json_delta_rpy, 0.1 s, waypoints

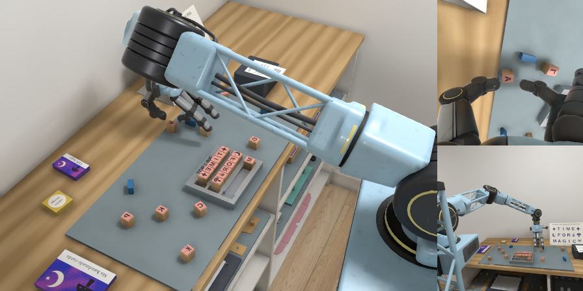R 725 -428 54, -10 1 -99, -99 -2 10, 36, tips 0 -31 158, 30 125 157, 0 29 160, -30 124 157. Base. Camera 199 599 996, 26 -69 -67, -94 -35 0

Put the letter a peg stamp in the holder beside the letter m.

{"arm": {"position": {"x": 0.7, "y": 1.2, "z": -5.2}, "rotation": {"roll": 0.0, "pitch": -0.1, "yaw": 0.2}, "grip": 0.21, "thumb": {"thumb_x": 0.0, "thumb_y": 3.0, "thumb_z": 0.0}, "index": {"index_x": 0.0, "index_y": 0.3, "index_z": -0.3}, "middle": {"middle_x": 0.0, "middle_y": -3.0, "middle_z": 0.0}, "ring": {"ring_x": 0.0, "ring_y": 0.2, "ring_z": -0.2}}, "base": {"forward": 0.1, "left": 0.0, "turn_left": 0.0}}
